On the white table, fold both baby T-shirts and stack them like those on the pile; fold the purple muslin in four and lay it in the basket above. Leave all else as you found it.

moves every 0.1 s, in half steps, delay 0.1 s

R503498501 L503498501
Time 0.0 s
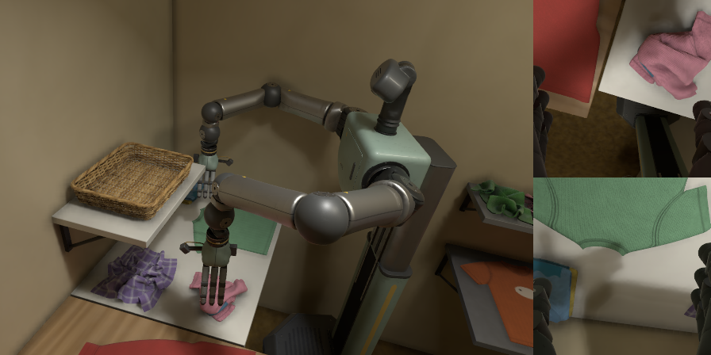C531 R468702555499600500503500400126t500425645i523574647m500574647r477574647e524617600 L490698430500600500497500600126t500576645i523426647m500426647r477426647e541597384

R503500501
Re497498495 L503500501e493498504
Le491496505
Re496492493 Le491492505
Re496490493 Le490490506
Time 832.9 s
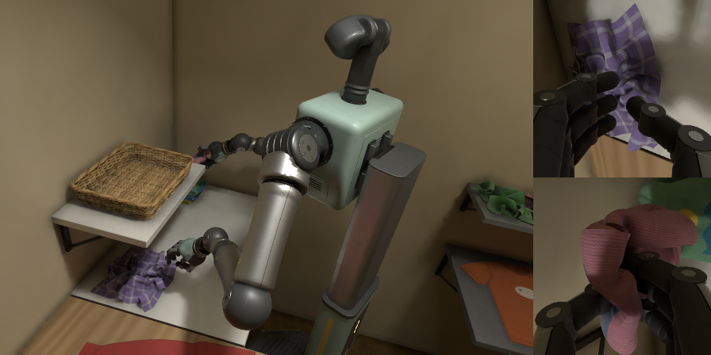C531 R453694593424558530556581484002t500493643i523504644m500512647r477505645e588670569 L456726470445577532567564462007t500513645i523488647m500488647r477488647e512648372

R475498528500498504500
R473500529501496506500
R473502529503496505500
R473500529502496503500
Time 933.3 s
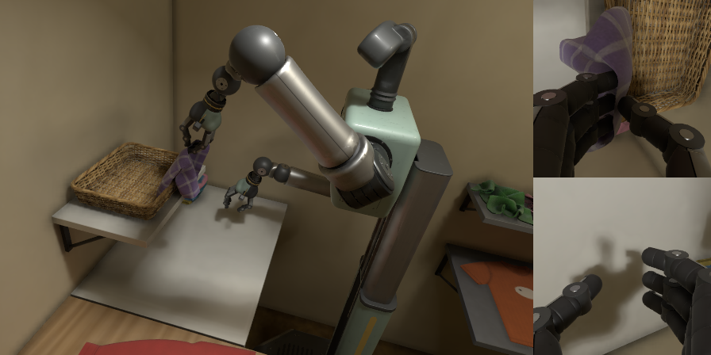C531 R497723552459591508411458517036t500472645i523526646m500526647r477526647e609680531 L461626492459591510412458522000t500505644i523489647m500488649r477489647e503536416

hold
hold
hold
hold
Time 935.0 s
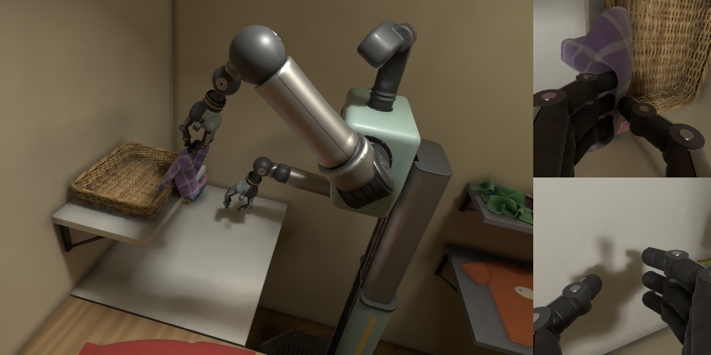C531 R497723552459591508411458517036t500472645i523526646m500526647r477526647e609680531 L461625492459591510412458522000t500505644i523489647m500488649r477489647e503536416

L503460498502500503500
L503462498502500503500
L503462498501500506500
L503464498
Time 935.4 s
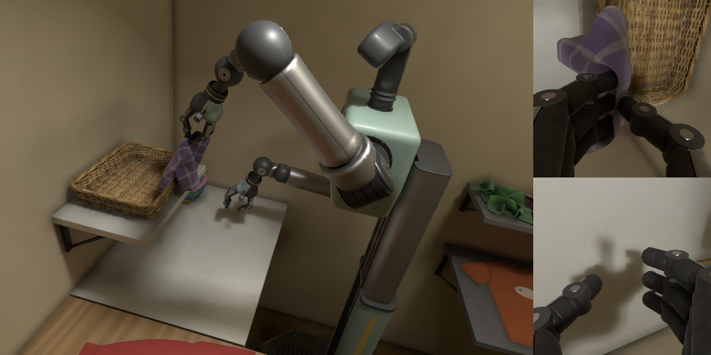C531 R497723552459591508411458517036t500472645i523526646m500526647r477526647e609680531 L461618492456589512413455522000t500505644i523489647m500488649r477489647e506533414

L506464499501500506500
L509468499503500505500
L512468497501500506500e519484493
L511468496501500506500e520482495
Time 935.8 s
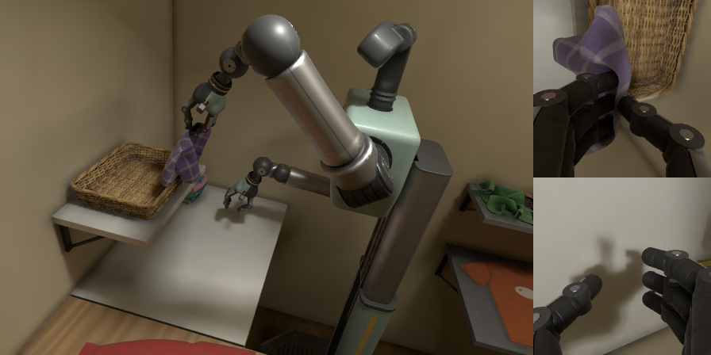C531 R497723552459591508411459517036t500472645i523526646m500526647r477526647e609680531 L462610492453587513415451521000t500505644i523489647m500488649r477489647e509531412

L511468496501500506500
L513470495501500506500
L519480493
L524492493502500503500
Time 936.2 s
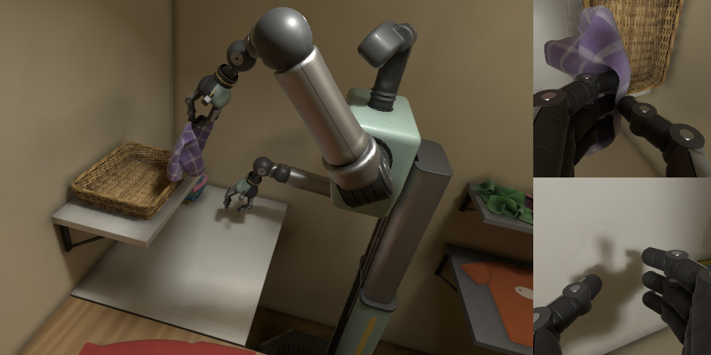C531 R497723552459591508411458517036t500472645i523526646m500526647r477526647e609680531 L464604491449585513418447521000t500505644i523489647m500488649r477489647e513527411

L528498493502500503500
L529498490
L530496492499500503500
L528498493500500504500
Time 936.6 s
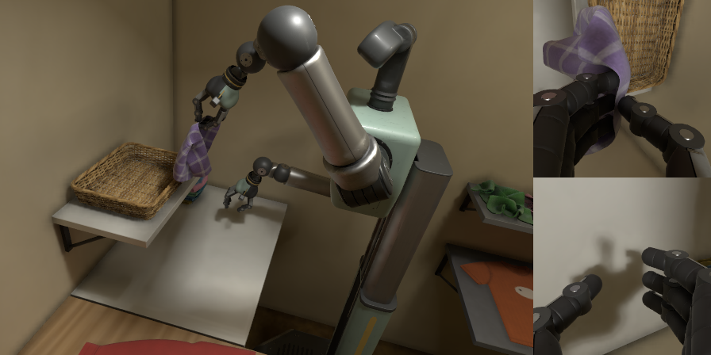C531 R497723552459591508411458517036t500472645i523526646m500526647r477526647e609680531 L469604489447584514419446520000t500505644i523489647m500488649r477489647e514526408

L522510494501500502500
L518524494499500498500
L514530496
L512530497499500498500
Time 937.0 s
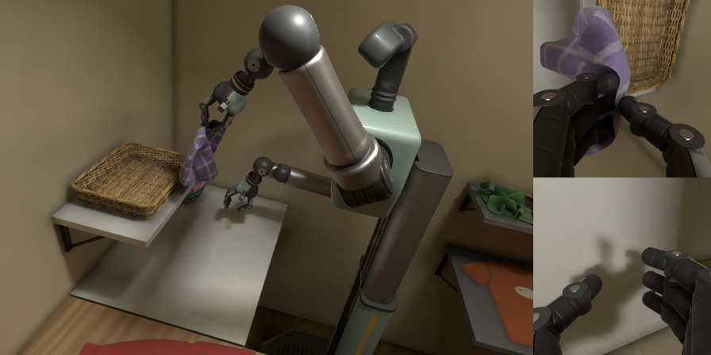C531 R497723552459591508411458517036t500472645i523526646m500526647r477526647e609680531 L474607488447583514419445521000t500505644i523489647m500488649r477489647e515526408

L508530498500500496500
L502528499500500496500e488510507
L497528499500500496500e489510509
L496528500500500496500
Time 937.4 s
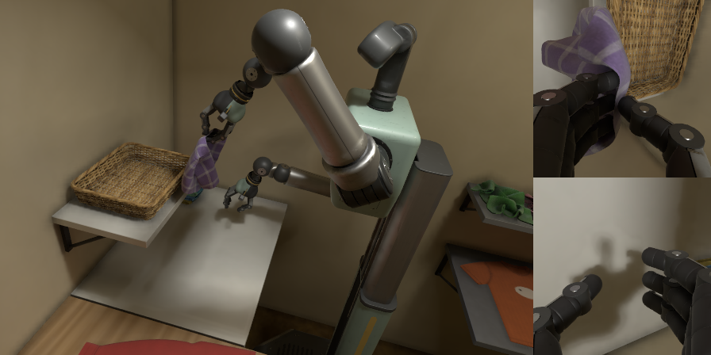C531 R497723552459591508411458517036t500472645i523526646m500526647r477526647e609680531 L474614488449585513418447521000t500505644i523489647m500488649r477489647e512528409

L496530500500500496500
L496528500498500497500
L498516501
hold
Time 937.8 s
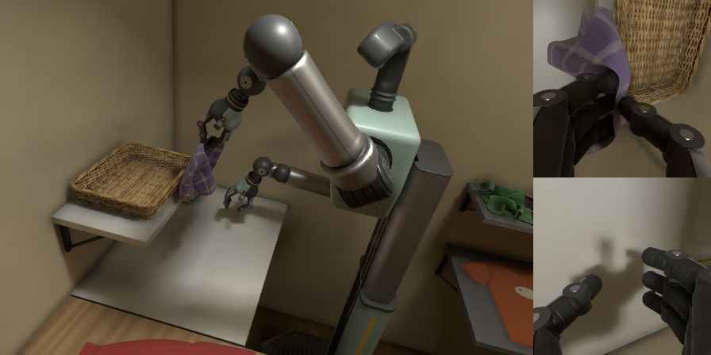C531 R497723552459591508411459517036t500472645i523526646m500526647r477526647e609680531 L473620489452587512416450521000t500505644i523489647m500488649r477489647e509530411

hold
hold
hold
hold
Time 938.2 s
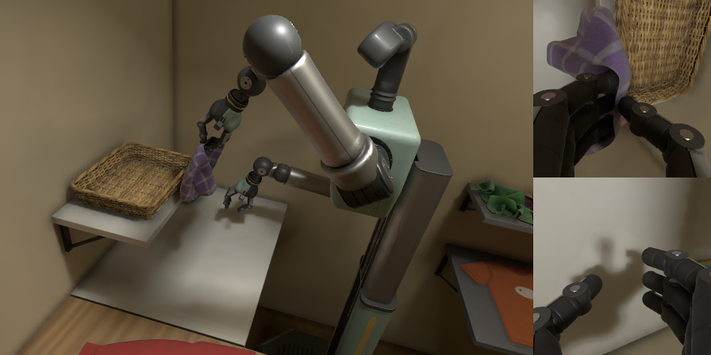C531 R497723552459591508411458517036t500472645i523526646m500526647r477526647e609680531 L473620489452587512416450521000t500505644i523489647m500488649r477489647e509530412

hold
hold
hold
hold
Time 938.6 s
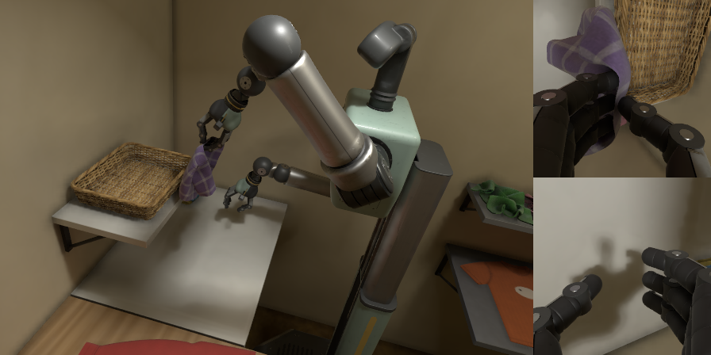C531 R497723552459591508411459517036t500472645i523526646m500526647r477526647e609680531 L473620489452587512416450521000t500505644i523489647m500488649r477489647e509530411

hold
hold
hold
hold
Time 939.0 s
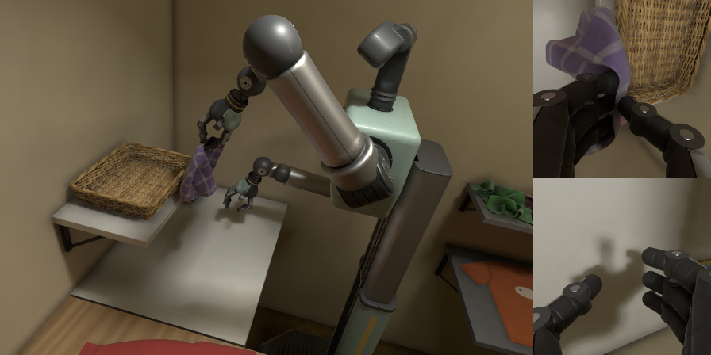C531 R497723552459591508411458517036t500472645i523526646m500526647r477526647e609680531 L473620489452587512416450521000t500505644i523489647m500488649r477489647e509530411

hold
hold
hold
hold
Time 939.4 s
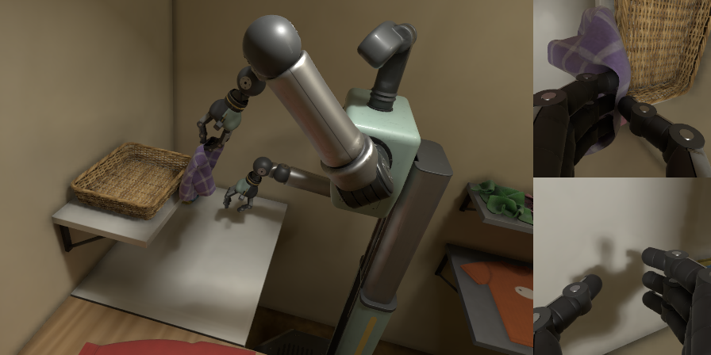C531 R497723552459591508411458517036t500472645i523526646m500526647r477526647e609680531 L473620489452587512416450521000t500505644i523489647m500488649r477489647e509530411

L493502500
L484506500501500497500
L480508502
L480506502499500498500
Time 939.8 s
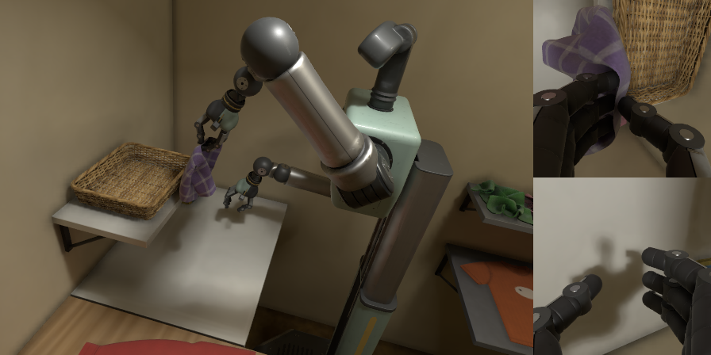C531 R497723552459591508411458517036t500472645i523526646m500526647r477526647e609680531 L470621489453587513415451521000t500505644i523489647m500488649r477489647e508531411

L482506501
L483506503499500498500
L483506503
L482506501
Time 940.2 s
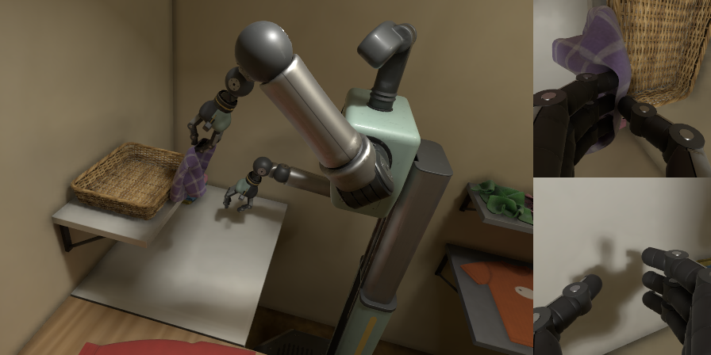C531 R497723552459591508411458517036t500472645i523526646m500526647r477526647e609680531 L466623490454588512415452522000t500505644i523489647m500488649r477489647e506533412

L482506501
L480506502501500497500
L479506503
L479506503
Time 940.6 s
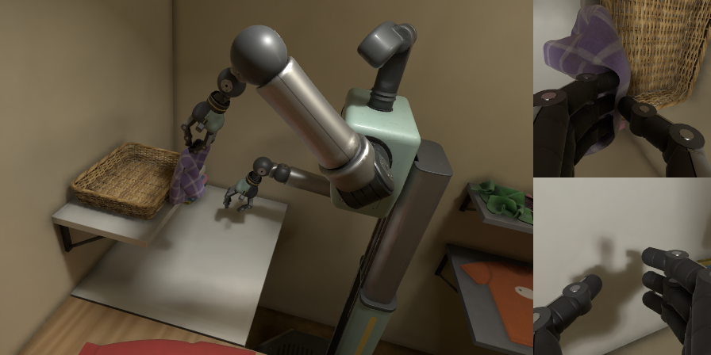C531 R497723552459591508411458517036t500472645i523526646m500526647r477526647e609680531 L461624490455588512414453521000t500505644i523489647m500488649r477489647e504535413

L480504505e495504512
L481504504
L479504503500500500500
L479506503
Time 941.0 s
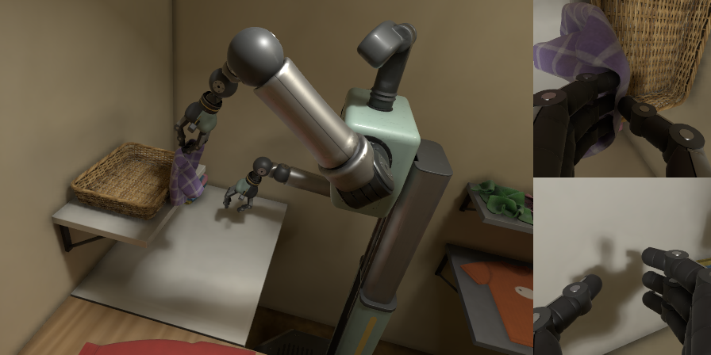C531 R497723552459591508411458517036t500472645i523526646m500526647r477526647e609680531 L456626492455589512414454521000t500505644i523489647m500488649r477489647e503537415

L479504503499500498500
L479506503
L479506503
L479504503
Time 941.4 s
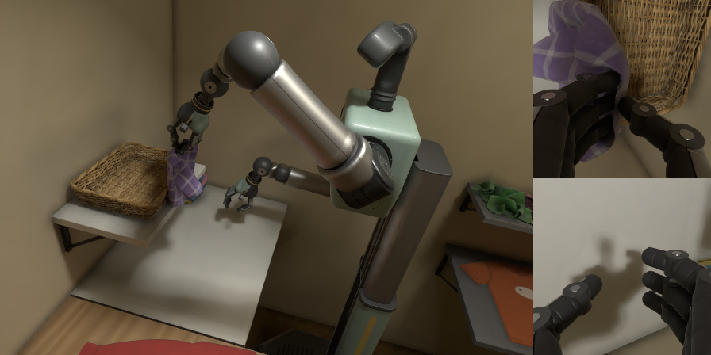C531 R497723552459591508411458517036t500472645i523526646m500526647r477526647e609680531 L451628493456589511414455522000t500505644i523489647m500488649r477489647e501539416

L480506502
L481510504
L480512505499500498500
L480512505
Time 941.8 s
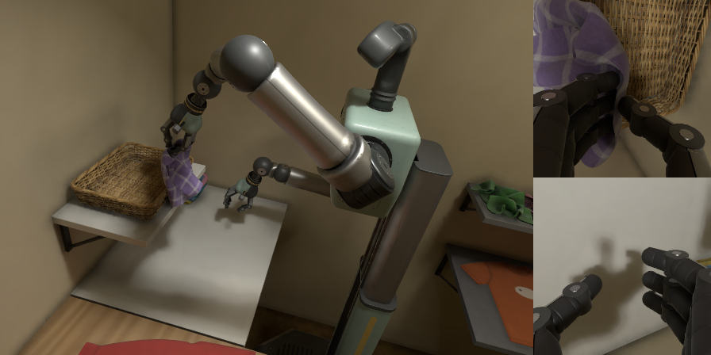C531 R497723552459591508411458517036t500472645i523526646m500526647r477526647e609680531 L446630493456589511414455522000t500505644i523489647m500488649r477489647e499541418

L480512502
L480512502502500499500
L480510502
L480510502
